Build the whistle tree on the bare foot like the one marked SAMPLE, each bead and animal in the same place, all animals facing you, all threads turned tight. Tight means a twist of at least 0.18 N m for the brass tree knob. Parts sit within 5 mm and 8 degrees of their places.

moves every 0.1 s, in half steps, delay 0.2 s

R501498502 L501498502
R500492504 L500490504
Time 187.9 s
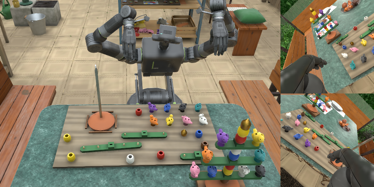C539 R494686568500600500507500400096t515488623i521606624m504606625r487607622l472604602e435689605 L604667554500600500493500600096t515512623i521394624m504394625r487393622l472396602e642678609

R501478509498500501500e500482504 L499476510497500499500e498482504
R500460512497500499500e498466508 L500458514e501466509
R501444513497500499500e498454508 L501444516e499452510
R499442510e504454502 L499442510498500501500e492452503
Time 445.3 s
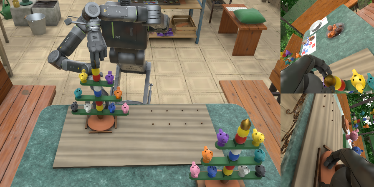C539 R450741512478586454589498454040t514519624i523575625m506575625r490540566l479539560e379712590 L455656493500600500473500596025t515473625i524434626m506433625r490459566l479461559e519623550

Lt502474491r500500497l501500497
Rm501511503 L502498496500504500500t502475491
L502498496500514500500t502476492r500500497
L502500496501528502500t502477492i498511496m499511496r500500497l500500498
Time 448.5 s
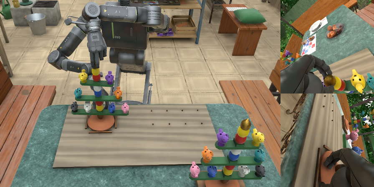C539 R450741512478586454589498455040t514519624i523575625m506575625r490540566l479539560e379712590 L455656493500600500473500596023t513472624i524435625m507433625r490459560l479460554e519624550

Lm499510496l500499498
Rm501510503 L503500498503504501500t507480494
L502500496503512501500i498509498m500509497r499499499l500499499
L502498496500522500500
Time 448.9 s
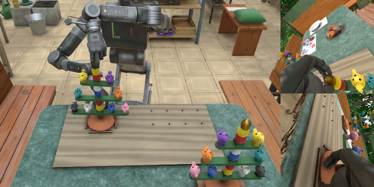C539 R450741512479586454589498455040t514519624i523575625m506575625r490540566l479539560e379712590 L455656493500600500474500597023t514472624i524434625m506434625r490458557l478459552e519624550

L501498497500528500500t506479494
L501500497500532500500t504479494i498510497e530498495
L501500497500532500500
L499500498500532500500t501481494i498509497m500507497
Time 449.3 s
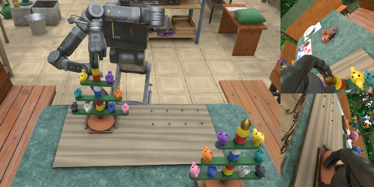C539 R450741511478586454589498454040t514519624i523575625m506575625r490540566l479539560e379712590 L455656493500600500487500599024t517473625i524434626m506434625r490457556l478458551e523625549

L499500498501532502500
L499500498501532502500
L499500498500532500500t498479494i499511497
Rm501511503 L499500498500532500500t496477493i499513497m500508497
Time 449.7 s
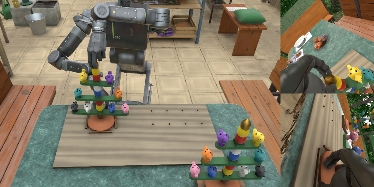C539 R451741511478586454589498454040t514519624i523575625m506574625r490540566l479539560e379712590 L456656493500600500512500599023t521472625i523433625m506435625r489457556l478458551e529625547

L499498498501534502500t495476492i499513496
L499500498501528502500
L499500498500518500500t494477492
L499498498500512500500t494478493
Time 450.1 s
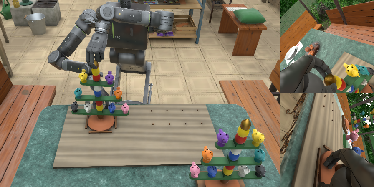C539 R451741511478586454589498454040t514519624i523575625m506574625r490540566l479539560e379712590 L456656493500600500532499595023t521472625i523433626m505435625r489457556l478458551e534628546

L499498498500510500500
L499500498500508500500
L499500498500508500500t494478493i499512497
L499500498500508500500
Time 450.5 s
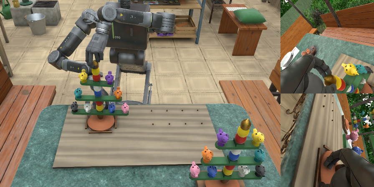C539 R450741511478586454589498454040t514519624i523574625m506574625r490540566l479539560e379712590 L455656493501600500542499591023t520472625i523433625m505435625r489457556l478458551e535629545

Lt493479493i499511497m501507497
hold
Lt493480493
Ri501499500
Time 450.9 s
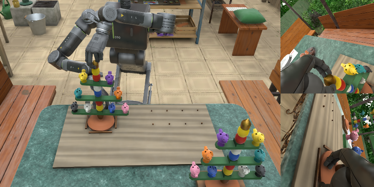C539 R450741511478586454589498454040t514519624i523575625m506574625r490540566l479539560e379712590 L455656493501600500545499589023t518472625i523433625m506434625r489457556l478458551e535630545

Rm501511504 L501500497500502500500
L501498497500510500500
L501498497501520502500t496477493m500509497e511504498
Ri499501500 L502498496501524502500
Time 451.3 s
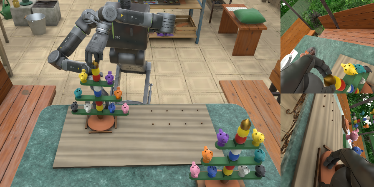C539 R450741511478586454589498454040t514519624i524574625m506575625r490540566l479539560e379712590 L455656493501600500545500589024t517473625i523434625m506434625r489457556l478458551e535630545

L502498496500524500500
L501500497500516500500
hold
Lt495478493
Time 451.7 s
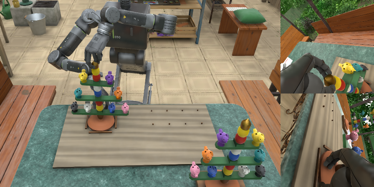C539 R450741511478586454589498454040t514519624i524574625m506575625r490540566l479539560e379712590 L455656493501600500558499582024t517473625i523434625m506434625r489457556l478458551e537631544

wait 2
Rm500511503 Lt497489497i500505499m500504499
Lt501500500i500500501m500501500
Lt500501500i500499500m500499500
Lt499501500i500498500m500498500
Lt499501499i500498499m500498499
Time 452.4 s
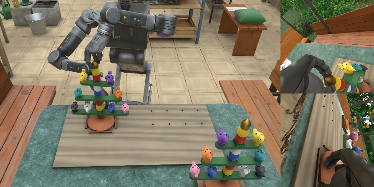C539 R450741512478586454589498454040t514519624i523575625m506575625r490540566l479539560e379712590 L455656493500600500560499580024t517473625i524433625m506434625r489457556l478458551e537631544

Lt499502500i500497500m500497500
Rm501511503 Lt498509500i500492500m500492500r500501502l501502502
Lt498510500i500492500m500492500r500502506l500501503
Lt498507500r500501505l501502506
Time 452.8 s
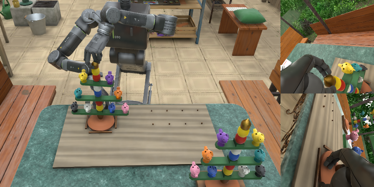C539 R451741512478586454589498455040t514519624i523575625m506575625r490540566l479539560e379712590 L455656493500600500560499580031t517476625i524430625m506431625r489457556l478458551e537632544

Lm500497500r500501503l500501504
Lt499500500r500500502
Lr500500502l500500502
hold
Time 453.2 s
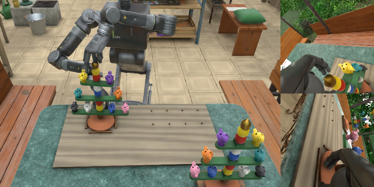C539 R450741511478586454589498454040t514519624i523575625m506575625r490540566l479539560e379712590 L455656492500600500560499580047t515485625i524423625m506423625r490459562l478460557e537632544

Lr500500502
Lr500500502l501500501
hold
R497504502 L502484499r500500502l501500501
R497484514 L502458499r500501501l500501501
R495462527m501509503 L502434511
R493442535m501501501 L501424532
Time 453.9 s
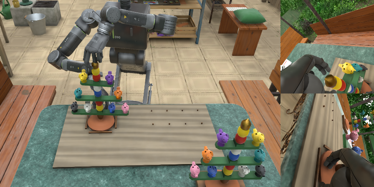C539 R450740512478586455589499454042t514519624i523575625m506577626r490540566l479539560e379712590 L455654492500600501560499580047t515484625i524423625m506423625r490459565l479460559e537631544

R479438546m500492498 L502420560
R454444555m499491497 L504422582e511452526
R444456554m499493497 L504434582e514454526
R452468544 L502450567
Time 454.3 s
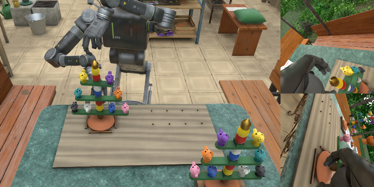C539 R448731518477586455589500454044t514519624i523575625m507582628r490540566l479539560e375708591 L455641498500600501560499580047t515484625i524423625m506423625r490460566l478461560e535624547

R470482528 L502468544
R488492510 L503484519
hold
hold
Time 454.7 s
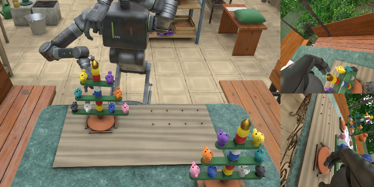C539 R437724527477587455589500454040t514519624i523575625m506575625r490540566l479539560e365703599 L455630512500600500560500580047t515484625i524423625m506423625r490460566l478461560e537617552

hold
hold
hold
L503498505
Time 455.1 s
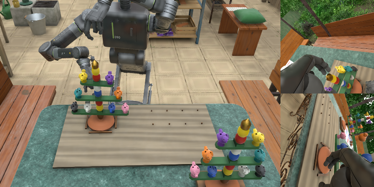C539 R437724527477587456589500454040t514519624i523575625m506575625r490540566l479539560e365702599 L455630512500600501560499580047t515484625i524423625m506423625r490460566l478461560e537617552

L504498507
L503498505
hold
hold
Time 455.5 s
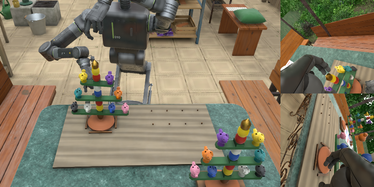C539 R437724527477587456589500454040t514519624i523575625m506575625r490540566l479539560e365702599 L455630513501600501560499580047t515484625i524423625m506423625r490460566l478461560e538616552

R526504489 L503510486500492500500t500498500i500501500m500501500
R552510474 L502522470500482500500
R563520461 L504534453498472501500
R557528455 L504540443498468501500
R534534457 L502544440498466501500
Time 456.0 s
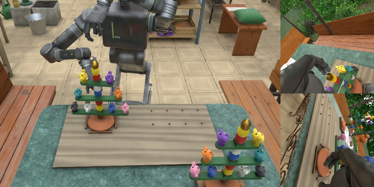C539 R440725526477587456589500454040t514519624i523575625m506575625r490540566l479539560e369705595 L455631511501600501557499582046t515484625i524423625m506423625r490460566l478461560e537617552

R514532465 L503542444500466500500
R502522480 L500534455499472498500e473510498
L501522468497480499500e478504499
L502510485
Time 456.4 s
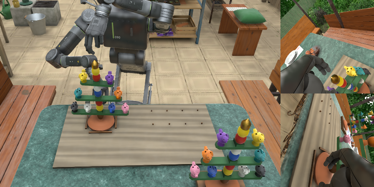C539 R450732516477587456589500454040t514519624i523575625m506575625r490540566l479539560e377709589 L455641497500600501534499594044t515483625i524424625m506424625r490460566l478461560e532621550

L505502497498496501500
L504498502
hold
hold
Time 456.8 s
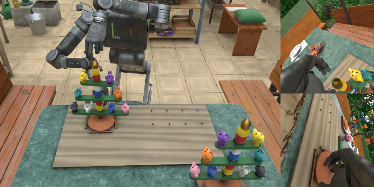C539 R450733515477587456589500454040t514519624i523575625m506575625r490540566l479539560e378710589 L455645493500600500525500597044t515483625i524424625m506424625r490460566l478461560e530621550

hold
R503510489 L501512502
R502520477 L502528503
R502524477 L504538502
R501518487 L503536501t500497500i500503500m500503500
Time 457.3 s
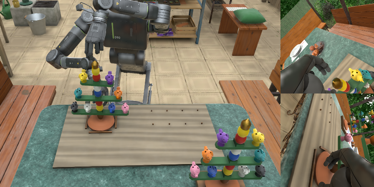C539 R450734514477587456589500454040t514519624i523575625m506575625r490540566l479539560e378710588 L455645493500600499525501597044t515483625i524424625m506424625r490460566l478461560e530622549

R502514496 L501534502t500491500i500508500m500508500
R502512499 L502530503t500487500i500512500m500512500
R501508502 L502518503t500496499i500502500m500502500
Lt501488497i499506499m500506498r500500498l501499498
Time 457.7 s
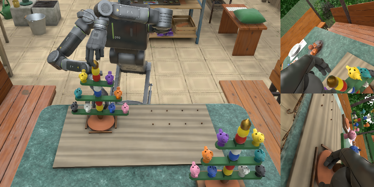C539 R450738510477587456589500454040t514519624i523575625m506575625r490540566l479539560e379711588 L455653493500600500525500597038t515480625i524427625m506427625r490460566l478461560e532625547

Lt502478493i499510497m500509496r500500497
Lt503473490i498514496m500513495l501499497
Lr500500497
Lt502473491i498514496m499513496r500500497l501500498
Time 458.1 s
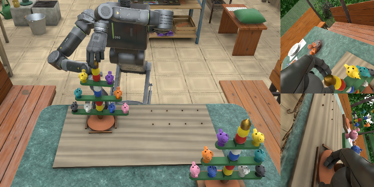C539 R450740510477587456589500454040t514519624i523574625m506575625r490540566l479539560e379711589 L455656493500600500525500597025t515473624i524432625m506432625r490460564l479461558e533626546

Ri501500500 Lt502474491l501500498
Lr500500497l500500498
Lm500512495l500500498
hold
Lt503475491i498513496r500499498l500499498
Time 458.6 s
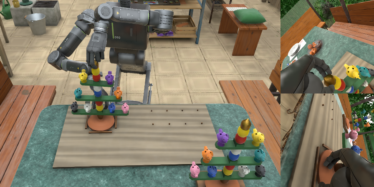C539 R450740510477587456589500454040t514519624i524574625m506575625r490540566l479539560e379711589 L455656493500600499525500597023t515472624i524433625m505434625r490460561l479460555e533626546

hold
hold
R503498501 L503496501t502475491i498512496r500499498l500499498
Ri499500500
hold
Lt502474491r500498499
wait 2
R502502499
R502508499
R501512502i500501501
